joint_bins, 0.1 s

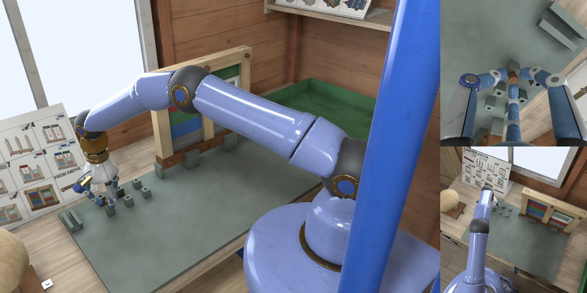R joints -21 68 8 53 -11 56 29, 644 252 846, 7 0 -100, 100 1 7, 25, tips 0 -21 147, 18 10 146, -18 10 147. Torso joints 580. Base. Camera -208 498 1519, 67 -52 -53, -63 -78 -3

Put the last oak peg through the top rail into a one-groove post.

128 128 128 128 128 128 128 28 128 129 128 127 128 128 128 128 128 128 128 128 128
